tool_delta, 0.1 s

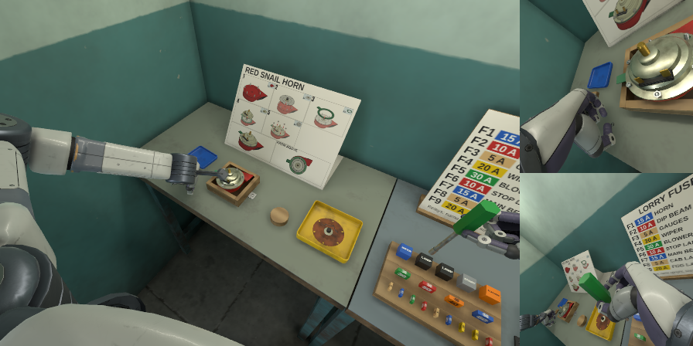R 374 385 219, -83 31 46, 48 0 88, 11, tips 16 28 124, 16 64 125, 7 45 63, -10 43 56, -22 42 51. L -226 632 508, -21 98 -2, 8 0 -100, 5, tips 18 -33 106, 18 -62 108, 7 -43 74, -10 -40 66, -21 -39 60. Base. Head 24 48. Camera 646, 0 74 67, 100 0 0

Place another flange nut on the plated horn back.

R500500500500500500489t501511497i501488496m500500500r500500500l500500500 L503502513501500505501t500500500i500500500m500500500r500500500l500500500 B500500500 E499500
